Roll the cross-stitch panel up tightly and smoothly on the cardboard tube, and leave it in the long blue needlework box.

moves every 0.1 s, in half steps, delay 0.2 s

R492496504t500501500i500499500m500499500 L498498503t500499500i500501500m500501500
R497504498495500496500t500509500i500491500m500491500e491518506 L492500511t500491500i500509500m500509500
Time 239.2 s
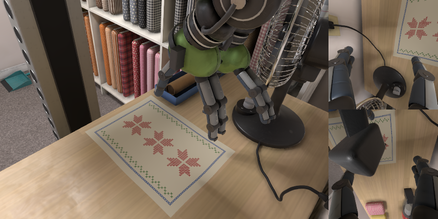C541 R515574335500600500569500427126t500425646i512574647m488574647e458489367 L543585347523588458437546562126t500575645i512426647m488426647e496523434

R500520487488500489500t500512500i500488500m500488500e476558512 L483504522500500497500t500488500i500512500m500512500
R500542480480500480500t500511499i500489499m500489499 L471508541498500496500t500489500i500511500m500511500
R497560478471500473500t500510499i500490499m500490499 L458510559498498493500t500489500i500511500m500511500
R490572483466500469500t500511500i500489500m500489500 L449514571498498493500t500489500i500511500m500511500
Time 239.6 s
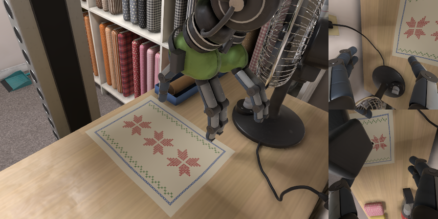C541 R516576334503600497568496427111t500435646i512563647m488563647e457492367 L542586349524588458437547563112t500565646i512436647m488436647e496524436

R482578491464500465500t500512500i500488500m500488500 L442516579497498490500t500489500i500511500m500511500
R471576505462500464500t500512500i500488500m500488500 L441518581497498490500t500489500i500511500m500511500
R456568519462500464500t500512500i500488500m500488500 L442518584497498490500t500489500i500511500m500511500
R441556535462500464500t500504500i500497500m500497500 L442518584496498492500t500495500i500505500m500505500
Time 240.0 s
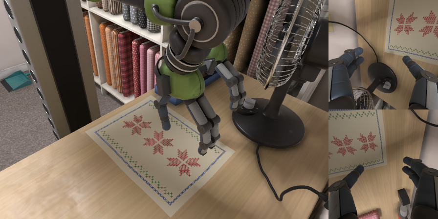C541 R515588330519596480566472430084t500449645i512550647m488550647e445513374 L534588359528586457439550561086t500552646i512449647m488449647e488534447

R423542549462500464500t500514499i500490500m500490500 L442518584496500492500t500493500i500506500m500506500
R409528564466500469500t500502500i500498500m500498500 L442520584496500492500t500497500
R398518576474500475500t500513498i500489499m500489499 L441520581499498492500t500496500i500504500m500504500
R389510584482500484500t500498500i500499500m500499500 L441518581499498492500t500489498i500509499m500509499
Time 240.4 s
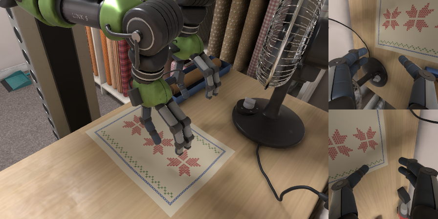C541 R506597335537585461558447438062t500461645i512540647m488540647e425534388 L525591372532584456441554560068t500543646i512458647m488458647e479542461

R382510589i500501500m500501500 L441518581499498492500t500499500i500501500m500501500
R382508594 L443518582497498490500t500501500
R384506598 L443520582496498492500
R387502600 L443520582496500492500i500499500m500499500
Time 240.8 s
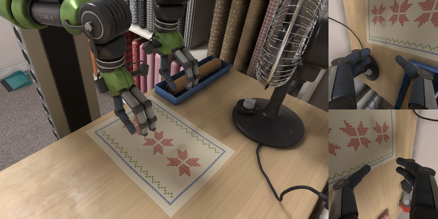C541 R489599348544577453553436444059t500461645i512538646m488538646e401545404 L516594385536582455443557559058t500537645i512463647m488463647e471546476

R390502602 L443520582496500492500
R400502595 L443518582497500490500
R416500582 L445518579499498492500
R437500560 L452514567498498493500
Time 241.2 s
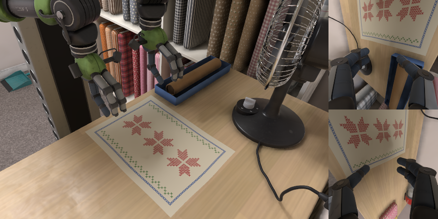C541 R473600362544577453553436444061t500460645i512539646m488539646e380547415 L509597396540579454445561557062t500540646i512461647m488461647e463547492

R456500542 L463512552
R475500526 L475508536498500496500
R488500513
hold
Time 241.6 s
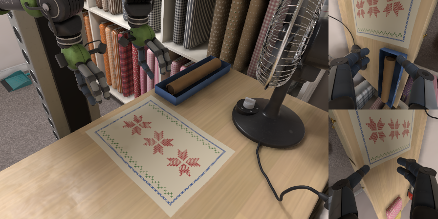C541 R461600373544577453553436444061t500460645i512539646m488539646e366545420 L500599408543577453447564556062t500540646i512461647m488461647e459546505

L498500503500500500500
hold
hold
hold
hold
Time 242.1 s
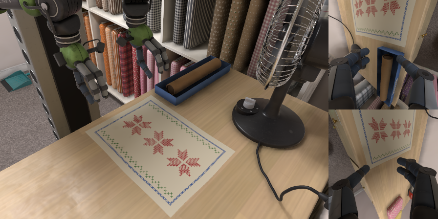C541 R460600374544577453553436444061t500460645i512539646m488539646e364545420 L499600410544577453448564556062t500540646i512461647m488461647e458545508

R498498503
hold
L498498503
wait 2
L497500500
hold
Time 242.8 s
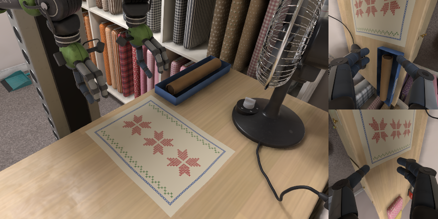C541 R460600374544577453553436444061t500460645i512539646m488539646e364545420 L499600410544577453448564556062t500540646i512461647m488461647e458545509

hold
B503496502
B511486506
B520475511
R497502490501500498500 B524469514
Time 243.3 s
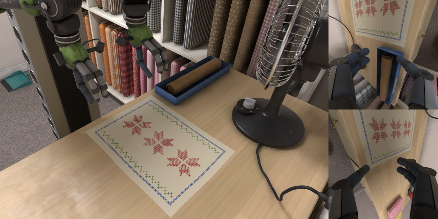C541 R460600374544577453553436444061t500460645i512539646m488539646e364545420 L499600410544577453448564556062t500540646i512461647m488461647e458545508

B520473512
B511485506
hold
hold
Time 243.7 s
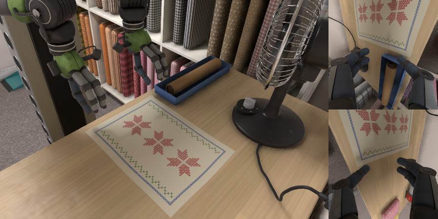C541 R461600361546577455554436446061t500460645i512539646m488539646e363545405 L498600398546577455446564554062t500540646i512461647m488461647e455545496

R503492525 L503496525
hold
hold
hold
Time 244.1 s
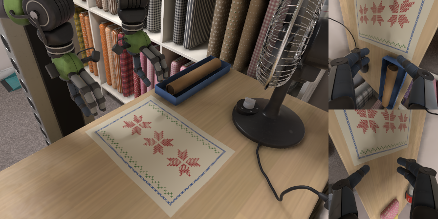C541 R461599362546576455554435447061t500460645i512539646m488539646e363545403 L499600399546576454446565554062t500540646i512461647m488461647e454545496

hold
hold
hold
hold
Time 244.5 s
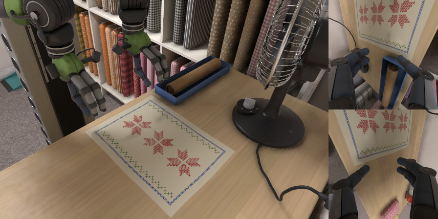C541 R461600361546577455554436446061t500460645i512539646m488539646e363545404 L499600397546577455446564554062t500540646i512461647m488461647e454545495

hold
hold
hold
R492522511503500502500 L487520508503500502500
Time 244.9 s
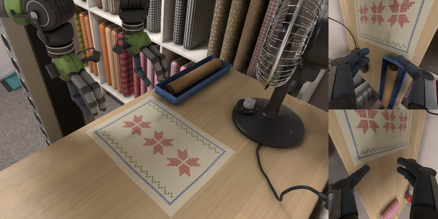C541 R461600362546576455554436446061t500460645i512539646m488539646e363545403 L499600398546577455446564554062t500540646i512461647m488461647e454545495

R484544528507500508500 L474544521507500508500
R475568546512500511500 L462568537512500511500
R471582555513502512500 L456582542513502512500
R468590556515502514500 L453588545515502514500
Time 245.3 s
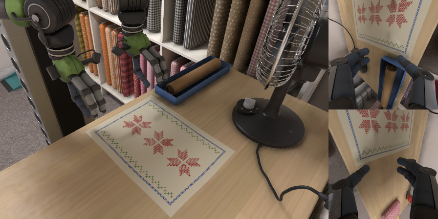C541 R461601362545577455555436446061t500460645i512539646m488539646e363545403 L498601398545577455445564554062t500540646i512461647m488461647e454545496

R470590553515502514500 L457590540515502514500
R478580539512500511500 L468578529512500511500
R488564523508500509500 L482564517507500508500
R496550509 L492550507504500505500
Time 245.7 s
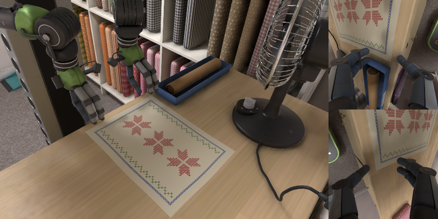C541 R457614370540583460558444441061t500460645i512539646m488539646e362545402 L491614404540583461442556559062t500540646i512461647m488461647e454544497

R500540503503500502500 L498540503
R500526500 L500524500
L500512500502500501500
hold
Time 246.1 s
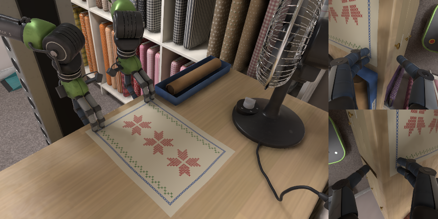C541 R455624374536586464561449439061t500460645i512539646m488539646e364545401 L488625407536586464439551561062t500540646i512461647m488461647e455545496

Li500502500m500502500
Ri500497500m500497500 Li500503500m500503500
Ri500496501m500496501 Li500504500m500504500
R497506500 L500506500
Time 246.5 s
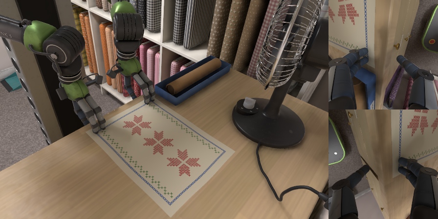C541 R455626374536586464560449439064t500460645i512541646m488542646e365545401 L488626407536586464439551561064t500540646i512458647m488459647e455545495

R490506507i500496501m500495501 L491506508i500504500m500504500
R479506514i500495500 L480504517i500505500m500505500
R469504521m500494500 L469504524
R461504525502498504500i500493500m500492500 L464504528i500507500m500507500
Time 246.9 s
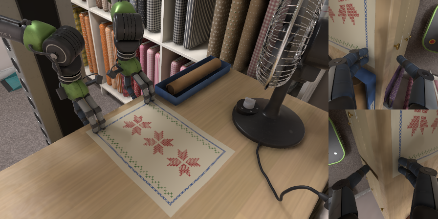C541 R454626374536586464560448439064t500460645i512542647m488542647e364545401 L488626407536586464439551561064t500540646i512458646m488459646e455545496

R462504524i500492500 L464504528
R466502522m500491499 L468502526502498501500i500508500m500508500
R476494515i500491499m500491499 L478492519
R486482509502500501500m500491499 L487482510i500508500m500508500
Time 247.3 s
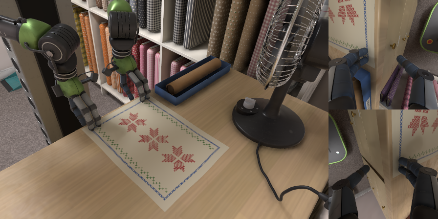C541 R450626377536586464561449439065t500460645i512542647m488542647e359544401 L483626411536586464439551561064t500540646i512459646m488459646e456544500

R493472502500500500500i500492499 L495470504500500500500
R499464502i500497500 L499464502i500502500m500501500
R500470500i500503500m500503500 L499470502498500499500i500497500m500497500
Ri500505500m500505500 Li500495500m500495500
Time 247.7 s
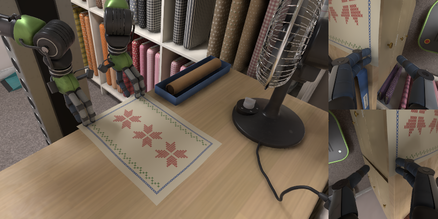C541 R447624379536586464561449439057t500460645i512534646m488534646e356543401 L481624413536586465439551561057t500540646i512465647m488466647e456543503

hold
Rm500503500
hold
hold
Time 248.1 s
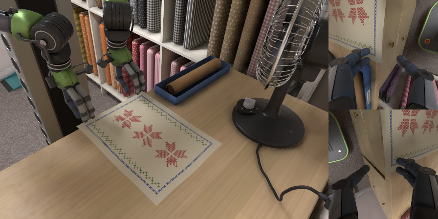C541 R447621379536586464561449439060t500460645i512537646m488537646e355543401 L480621413537586464439551560061t500540646i512462647m488462647e456542505

hold
R491496498492500491500t500504500i500496500m500496500 L500470500t500496500i500504500m500504500
R482490494483500482500t500512500i500488500m500488500 L503440502t500497500i500502500m500502500
R472484491475500473500t500512500 L518412509t500493499i500506500m500506500
R468480489469500469500t500512500i500488500m500488500 L540404520t500498500i500501500m500501500
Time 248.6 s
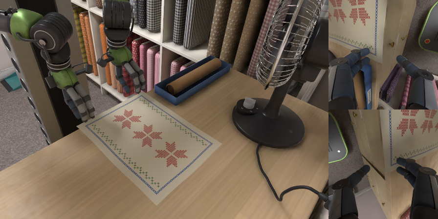C541 R447620379538585462560447440057t500462645i512536646m488536646e355543401 L481619413537586464439551560058t500538646i512463647m488463647e456542505

R467480487467500467500t500512500i500489500m500489500 L575422534t500494499i500505499m500505499
R467480487468498466500t500511500i500489500m500489500 L603448546t500501500i500501500m500501500
R471480488471498468500t500502500i500499500m500499500 L623472553
R474484491473498472500t500506498i500495499m500495499 L632484557502500501500
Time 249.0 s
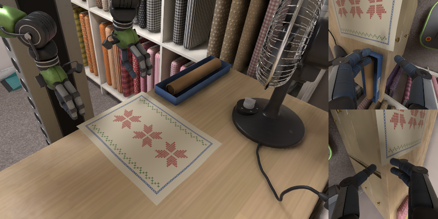C541 R442617377550570450550429450026t500478645i512522646m488522646e343538398 L488605416536586464439551560049t500533645i512467646m488467646e452541507

R485488494482500481500t500501500i500500501m500499500 L637488558
Rt500505499i500496499m500496499 L638488559
Rt500508497i500494498m500494498 L637490561
Rt500499500i500499500m500500501 L635490560
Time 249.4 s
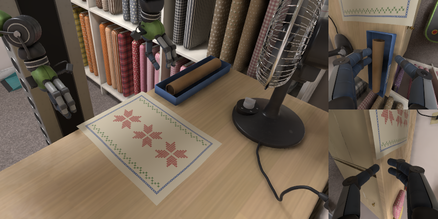C541 R439615375559557442540418460018t500483644i512518646m488518646e335534391 L505602423535586464439551561052t500535645i512466647m488466647e441542499

R499500502t500502500i500497500m500498500 L619490552503498500500
Rt500497502i500501501m500500501 L596492542
Rt500501500i500499500 L561494529
Rt500497501i500502501m500501501 L532498517
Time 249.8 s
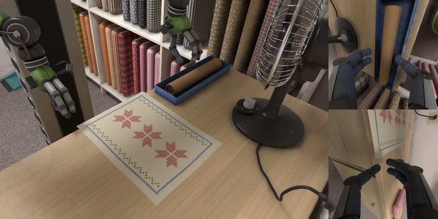C541 R439614375560555441539416461012t500486644i512514646m488515646e335533390 L528600433535586464438550561052t500535645i512466647m488466647e443545486

Rt500502499i500498499m500498499 L512498507501500498500
Rt500507498i500495498m500495498
Rt500508497i500493498m500494498
Ri500495499
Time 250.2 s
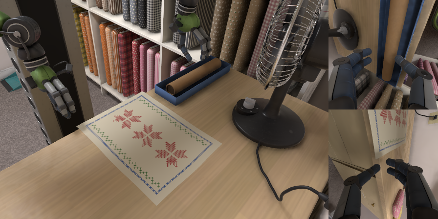C541 R439614375560555441539416461011t500486644i512514646m488514646e335533389 L534600436535587465438550561052t500535645i512466647m488466647e447546482

Rt500493503i500504502m500504502
hold
Rt500493503 L500500500
hold
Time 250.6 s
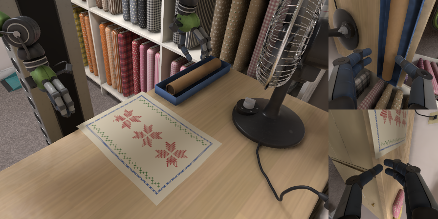C541 R439614375560555441539416461006t500488644i512511645m488512646e335533389 L534600436536587465439550561052t500535645i512466647m488466647e448546482

L500500500
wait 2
L504520495505500504500
L508538493510500510500
L509552492515500516500
L508554493518500519500
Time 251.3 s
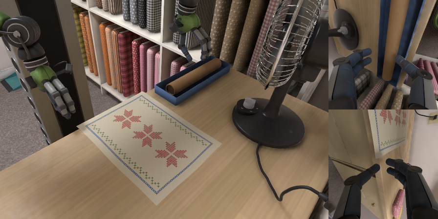C541 R439614375560555441539416461013t500484646i512514646m488515647e335533389 L534600436535587465438550561052t500535645i512466647m488466647e448546482

L506552495518500519500
L506546495517500518500
L504540495514500515500
L502534497513500512500
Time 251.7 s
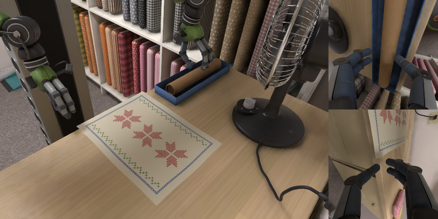C541 R439614375559555441539416461013t500484646i512514646m488515647e335533389 L536609434527592473434538565052t500535645i512466647m488466647e456547478

L501522498
hold
Lt500501501
hold
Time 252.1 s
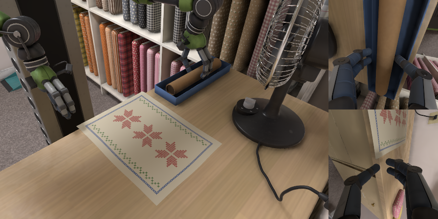C541 R439614375559555441539416461013t500484646i512514646m488515647e335533389 L536614434520596480432528568051t500534645i512466647m488466647e462547475

Lt500502501
hold
Lt500497500i500504500m500504500
Lt500495500i500505500m500505500
Lt500495500i500505500m500505500
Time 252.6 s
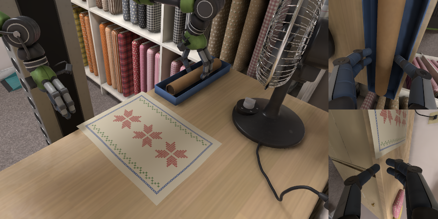C541 R439614375560555441539416461013t500484646i512514646m488515647e335533389 L536615434519596481432527568050t500534645i512466647m488466647e463547474

Lt500501500i500505500m500505500
Li500505500m500505500
Li500505500m500505500
Li500505500m500505500
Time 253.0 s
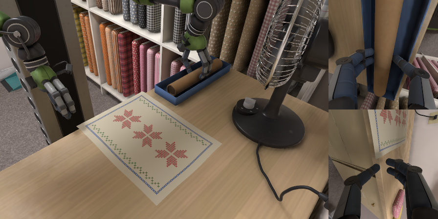C541 R439614375559555441539416461013t500484646i512514646m488515647e335533389 L536615434520596481432527568041t500530645i512471647m488471647e463547475

Lt500496500i500501500m500501500
Lt500491498i500503499m500503499
Lt500487497i500506498m500506498
Lt500489497i500508497m500508497
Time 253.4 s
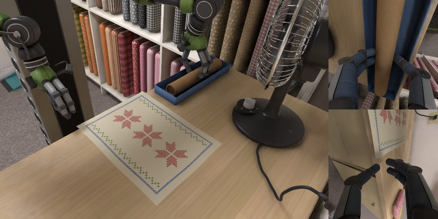C541 R439614375559555441539416461013t500484646i512514646m488515647e335533389 L536615434520596481432528568040t500531645i512474647m488474647e463547475

Li500510498m500510498
Lt500490498i500509498m500509498
hold
L499496502
L499482502494500495500
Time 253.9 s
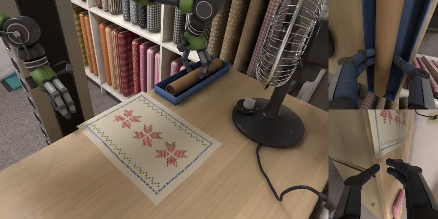C541 R439614375559555441539416461013t500484646i512514646m488515647e335533389 L536615434520596481432528568037t500529645i512475646m488475646e462547475

L496464502488500489500
L488442499482500481500
L476428492477500478500
L451438465482500481500
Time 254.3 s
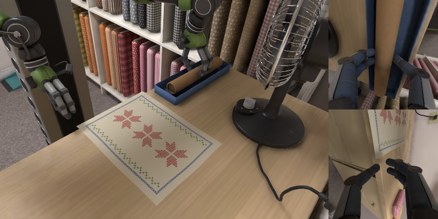C541 R439614375559555441539416461013t500484646i512514646m488515647e335533389 L536613434522595478432531567037t500529645i512475646m488475647e461547476

L427460437487500488500
L408482413
L401496402
L397502397
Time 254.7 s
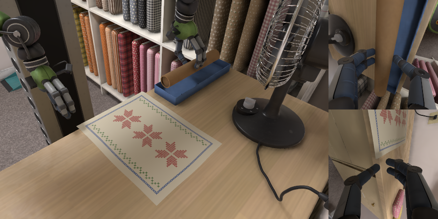C541 R439614375560555441539416461013t500484646i512514646m488515647e335533389 L530604429531590469436544563037t500529645i512475646m488475647e452547482

L394504398
L394504398
L394504398
L394504395
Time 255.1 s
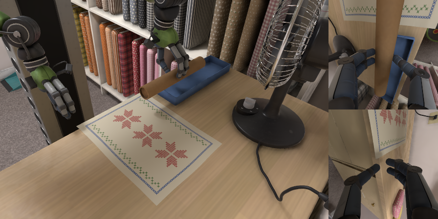C541 R439614375559555441539416461013t500484646i512514646m488515647e335533389 L513603411533589469437545563037t500529645i512475646m488475647e452546486

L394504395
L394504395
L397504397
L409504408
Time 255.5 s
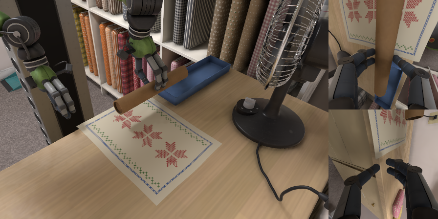C541 R439614375559555441539416461013t500484646i512514646m488515647e335533389 L496604395533589469437546563037t500529645i512475646m488475647e458547483

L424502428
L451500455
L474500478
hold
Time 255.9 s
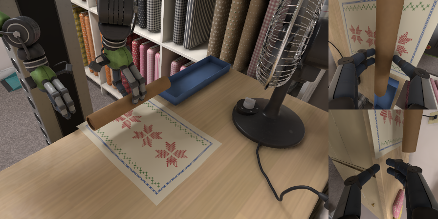C541 R439614375559555441539416461013t500484646i512514646m488515647e335533389 L484605382533589469437545563037t500529645i512475646m488475647e461547474

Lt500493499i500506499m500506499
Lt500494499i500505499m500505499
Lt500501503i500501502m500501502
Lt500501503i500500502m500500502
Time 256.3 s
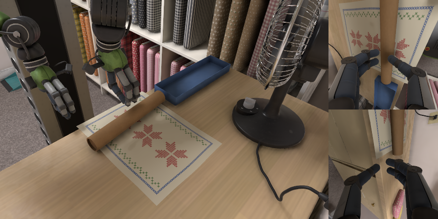C541 R439614375560555441539416461013t500484646i512514646m488515647e335533389 L480605379532589468437545563017t500518643i512484645m488484645e462547471

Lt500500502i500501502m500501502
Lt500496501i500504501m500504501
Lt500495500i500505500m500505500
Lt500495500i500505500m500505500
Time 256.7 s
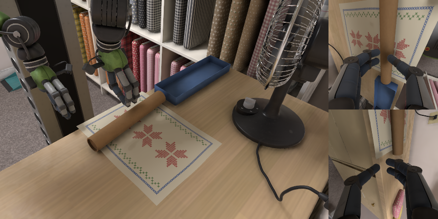C541 R439614375560555441539416461013t500484646i512514646m488515647e335533389 L480605379532589468437545563015t500517645i512485647m488485647e462547471

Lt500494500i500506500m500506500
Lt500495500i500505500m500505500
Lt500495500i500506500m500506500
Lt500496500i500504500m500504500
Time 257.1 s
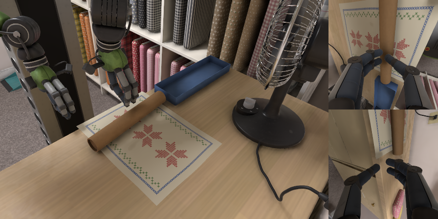C541 R439614375560555441539416461013t500484646i512514646m488515647e335533389 L481605379532589468437545563002t500511646i512491647m488491647e462547471

L500502500502498501500t500503501i500496501m500496501
L501504498503496502500t500517501i500482501m500482501
L504504495504494505500t500527500i500473500m500473500
L504506495504492505500t500523499i500476499m500476499
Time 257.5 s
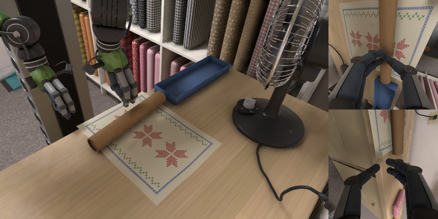C541 R439614375560555441539416461013t500484646i512514646m488515647e335533389 L480605379532589469436545563000t500509646i512493647m488493647e462547471

L503506492504492505500
L502506494504492505500
L504508495504492505500
L504508495505492506500
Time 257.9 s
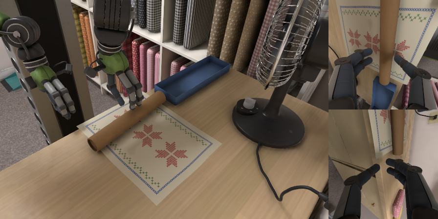C541 R439614375560555441539416461013t500484646i512514646m488515647e335533389 L481606378531591472433542561050t500534646i512467647m488467647e462547468

L504510495505494506500
L504510495507496508500
L502514497507498508500
L502514497507498508500
